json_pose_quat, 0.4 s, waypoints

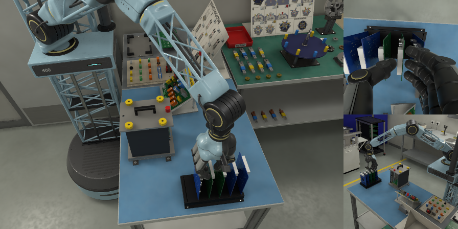R 692 543 179, 0 -4 -100, -3 -100 4, 16, tips 0 -21 176, 30 18 179, 0 19 178, -30 19 178. Base. Camera 1102 378 928, -66 7 -75, 14 99 -4
{"arm": {"position": [0.692, 0.543, 0.179], "rotation": [0.019, 1.000, -0.016, 0.002], "gripper": 0.016, "thumb": [0.000, -0.021, 0.176], "index": [0.030, 0.018, 0.179], "middle": [0.000, 0.019, 0.178], "ring": [-0.030, 0.019, 0.178]}, "base": [0.000, 0.000, 0.000]}

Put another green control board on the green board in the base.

{"arm": {"position": [0.691, 0.541, 0.169], "rotation": [0.019, 1.000, -0.016, 0.003], "index": [0.030, 0.019, 0.178], "ring": [-0.030, 0.019, 0.179]}}
